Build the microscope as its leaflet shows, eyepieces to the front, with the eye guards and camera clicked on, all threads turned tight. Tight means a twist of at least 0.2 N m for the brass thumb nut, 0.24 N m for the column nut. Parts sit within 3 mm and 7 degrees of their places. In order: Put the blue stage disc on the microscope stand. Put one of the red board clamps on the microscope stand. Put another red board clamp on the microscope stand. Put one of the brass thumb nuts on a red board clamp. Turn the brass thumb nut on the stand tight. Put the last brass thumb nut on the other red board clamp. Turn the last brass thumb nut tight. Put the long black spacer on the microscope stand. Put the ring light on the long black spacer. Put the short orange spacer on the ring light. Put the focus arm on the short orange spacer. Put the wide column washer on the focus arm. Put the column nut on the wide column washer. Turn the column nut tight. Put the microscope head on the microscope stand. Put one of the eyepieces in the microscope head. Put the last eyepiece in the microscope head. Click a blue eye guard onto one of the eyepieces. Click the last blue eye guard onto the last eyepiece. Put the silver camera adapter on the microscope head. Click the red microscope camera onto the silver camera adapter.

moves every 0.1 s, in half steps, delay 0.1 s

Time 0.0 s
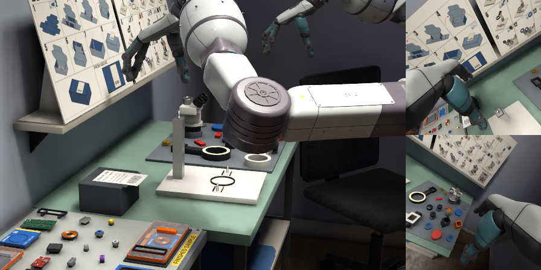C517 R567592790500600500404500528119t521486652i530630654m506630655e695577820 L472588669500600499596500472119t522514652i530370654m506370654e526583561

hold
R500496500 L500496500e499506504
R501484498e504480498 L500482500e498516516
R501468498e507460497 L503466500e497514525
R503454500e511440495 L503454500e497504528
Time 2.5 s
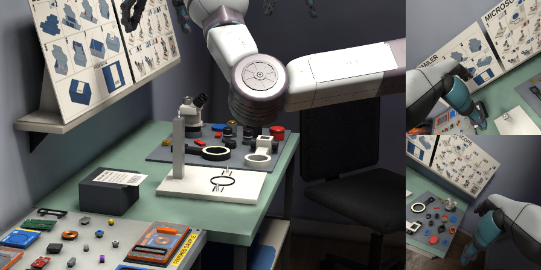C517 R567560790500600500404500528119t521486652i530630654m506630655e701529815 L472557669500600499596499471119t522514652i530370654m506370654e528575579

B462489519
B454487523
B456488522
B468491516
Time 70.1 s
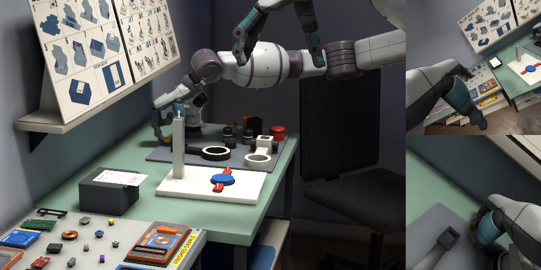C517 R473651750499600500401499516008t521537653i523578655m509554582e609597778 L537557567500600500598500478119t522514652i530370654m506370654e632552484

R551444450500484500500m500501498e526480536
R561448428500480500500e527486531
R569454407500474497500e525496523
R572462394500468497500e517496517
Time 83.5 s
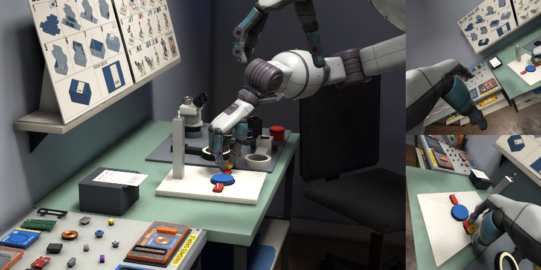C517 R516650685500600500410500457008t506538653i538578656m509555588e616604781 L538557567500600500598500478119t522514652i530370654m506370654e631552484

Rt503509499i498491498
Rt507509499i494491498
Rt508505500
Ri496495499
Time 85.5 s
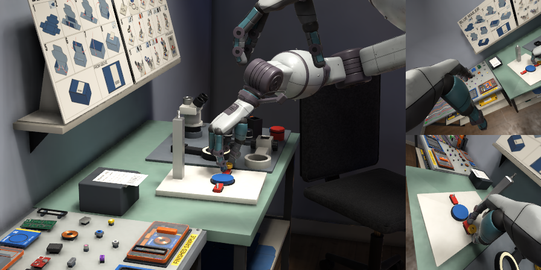C517 R516650685500600500410500457006t504539653i540576655m509555588e616604781 L538557567500600500598500478119t522514652i530370654m506370654e631552484

Rt506509499i495491498
Rt507508499i494492498
Rt507504500i496495499
Rt508503500i496495498
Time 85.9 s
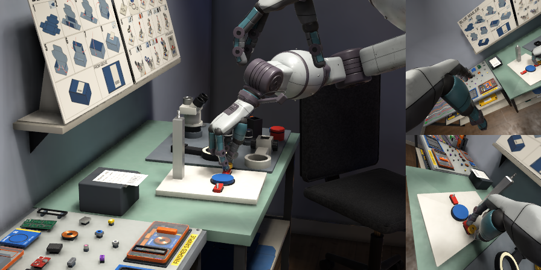C517 R516650684500600500410500457000t505546653i538571655m509555588e616604781 L538557567500600500598500478119t522514652i530370654m506370654e631552484

Rt509503500i496496498
Rt510503499i494496498
Rt510503499i493496498
Rt511504498i493495498
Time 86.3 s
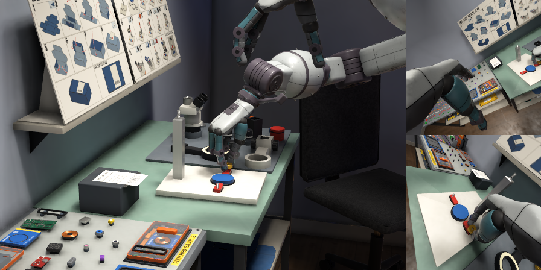C517 R516650685500600500410500457002t510542653i534575656m509555588e616604781 L537557567500600500598500478119t522514652i530370654m506370654e631552484

Rt511505498i493494498
Rt511506498i495494498
Ri497493498
Rt503498500i498502500
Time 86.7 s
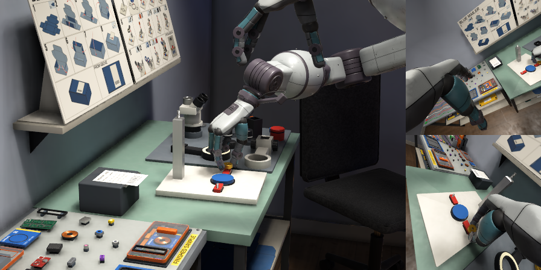C517 R516650685500600500410500457008t519537653i525578656m509555588e616604781 L537557567500600500598500478119t522514652i530370654m506370654e631552484

Rt501496500i499505500
Rt500496499i501504499
Rt494498499i506502499
Rt487503500i512497500
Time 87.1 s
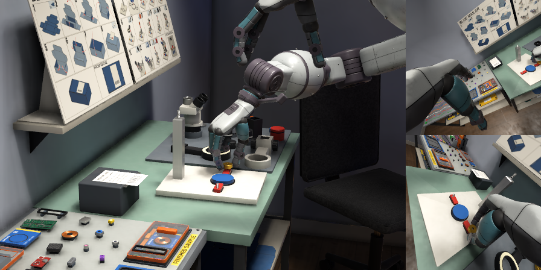C517 R516650684500600500410500457014t520534653i525582655m509555588e616604781 L538557567500600500598500478119t522514652i530370654m506370654e631552484

Rt484508500i515493500
Rt488510500i511491500
Rt496509500i504492500
Rt503509500i497492499
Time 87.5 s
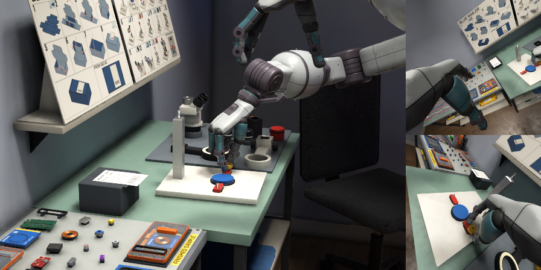C517 R516650685500600500410500457003t503541653i541574655m509555588e616604781 L538557567500600500598500478119t522514652i530370654m506370654e631552484

Rt507509500i494491498
Rt508505500i496494498
Rt508503500i496495499
Rt509503499i496496498
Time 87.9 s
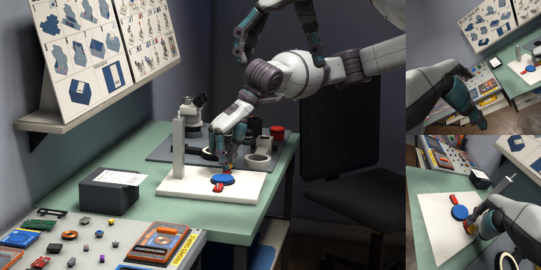C517 R516650684500600500410500457000t505546653i538571655m509555588e616604781 L538557567500600500598500478119t522514652i530370654m506370654e631552484

Rt509503499i494496498
Rt510503498i494496497
Rt511504498i493496497
Rt511505498i493495497
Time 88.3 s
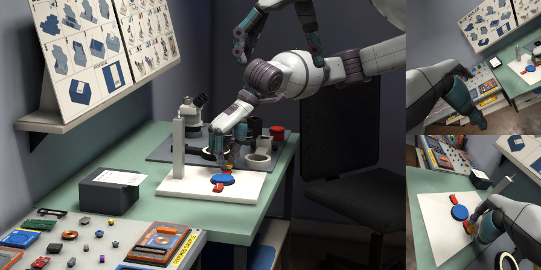C517 R516650685500600500410500457003t510541653i533575656m509555588e616604781 L537557567500600500598500478119t522514652i530370654m506370654e631552484

Rt511506498i494494498
Rt509507498i496493498
Rt504499500i497501500
Rt502496500i499503500
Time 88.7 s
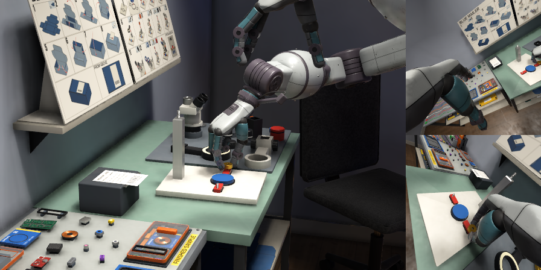C517 R516650685500600500410500457009t520537653i524578655m509555588e616604781 L537557567500600500598500478119t522514652i530370654m506370654e631552484

Rt501496500i500504500
R500500500t497497500i504503500
Rt490501500i510499500
Rt485506500i515494500
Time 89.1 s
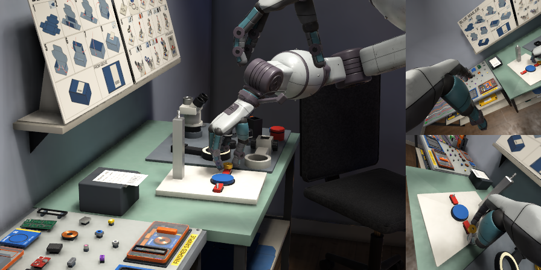C517 R516650684500600500410500457015t519533653i526582655m509555588e616604781 L538557567500600500598500478119t522514652i530370654m506370654e631552484

Rt485509500i513491500
Rt492509500i506492500
Rt501509499i500492499
Rt507509499i495491498
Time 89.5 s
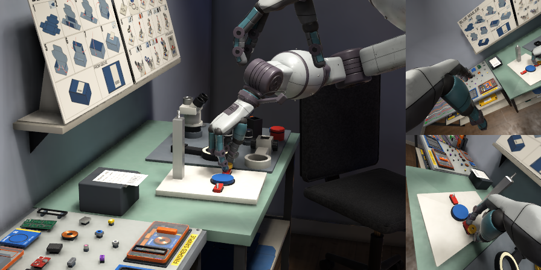C517 R516650685500600500410500457001t503542653i541573655m509555588e616604781 L538557567500600500598500478119t522514652i530370654m506370654e631552484

Rt508508499i495492498
Rt507504500i496495499
Rt508503500i496496498
Rt509502500i495496498
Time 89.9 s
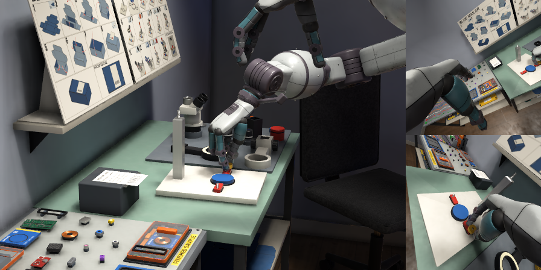C517 R516650685500600500410500457000t506545653i538571656m509555588e616604781 L538557567500600500598500478119t522514652i530370654m506370654e631552484

Rt510502499i494496498
Rt511503499i493496498
Rt511504498i493496497
Rt511505498i493495497
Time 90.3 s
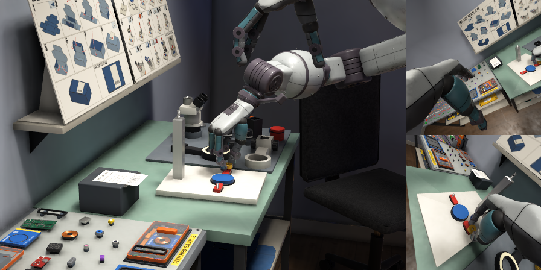C517 R516650685500600500410500457005t513540653i531576656m509555588e616604781 L537557567500600500598500478119t522514652i530370654m506370654e631552484

Rt510507498i495493498
Ri497493498
Rt503498500i498502500
Rt501495500i499505500
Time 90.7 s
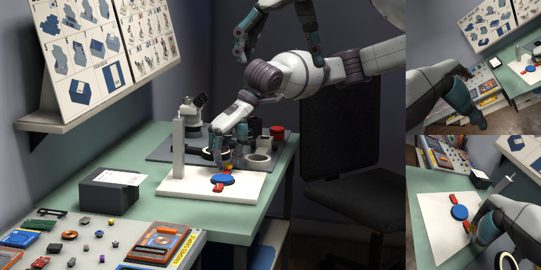C517 R516650685500600500410500457009t520537653i524578655m509555588e616604781 L537557567500600500598500478119t522514652i530370654m506370654e631552484

R501500498t499496500i502504500
Rt493499500i508501500
Rt486504500i513496500
Rt484508500i514492500
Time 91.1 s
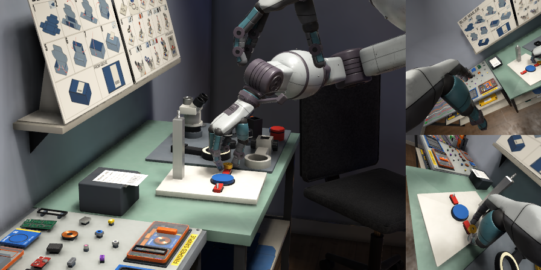C517 R516650684500600500410500457014t516534653i529582655m509555588e616604781 L538557567500600500598500478119t522514652i530370654m506370654e631552484

Rt490509500i510491500
Rt498509499i503492499
Rt505509499i497491498
Rt507509499i494491498
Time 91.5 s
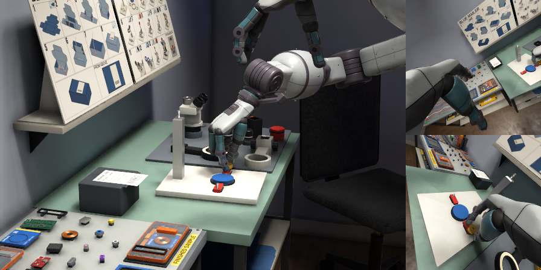C517 R516650685500600500410500457000t504544653i540571655m509555588e616604781 L538557567500600500598500478119t522514652i530370654m506370654e631552484

Rt507504500i495495499
Rt507503500
Rt509503500i496496498
Rt510503499i495497498
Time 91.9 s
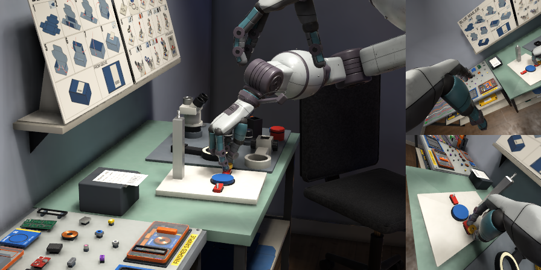C517 R516650684500600500410500457000t507544653i537571656m509555588e616604781 L538557567500600500598500478119t522514652i530370654m506370654e631552484

Rt510503499i493497498
Rt511504498i493496497
Rt511505498i493495498
Rt511506498i495494498
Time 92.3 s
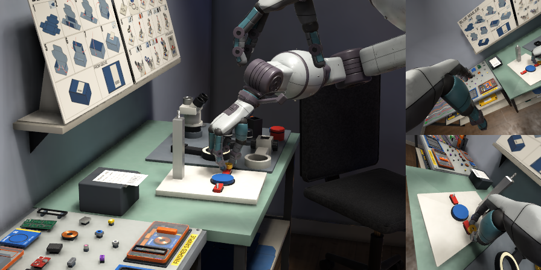C517 R516650684500600500410500457006t514539653i530577655m509555588e616604781 L538557567500600500598500478119t522514652i530370654m506370654e631552484

Ri496493498
Rt504499500i497501500
Rt502496500i499504500
Rt500496500
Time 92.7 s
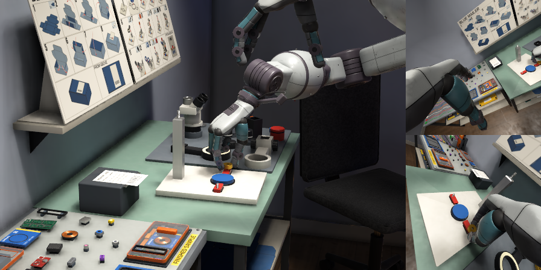C517 R516650685500600500410500457010t520536653i523580656m509555588e616604781 L537557567500600500598500478119t522514652i530370654m506370654e631552484

Rt495498500i505502500
Rt488502500i511498500
Rt485507500i515494500
Rt487509500i513491500
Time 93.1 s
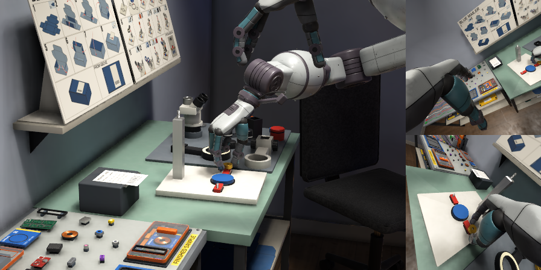C517 R516650685500600500410500457013t512535653i532581656m509555588e616604781 L538557567500600500598500478119t522514652i530370654m506370654e631552484

Rt495509499i506492499
Rt502509499i498492498
Rt507509499i494491498
Rt508505500i495494499
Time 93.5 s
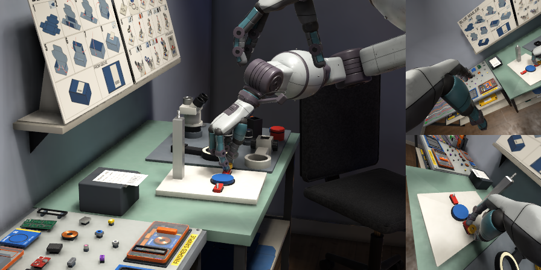C517 R516650685500600500410500457000t505545653i539571655m509555588e616604781 L538557567500600500598500478119t522514652i530370654m506370654e631552484

hold
Rt508503500i496496498
Rt509503499i495496498
Rt510502499i493497498
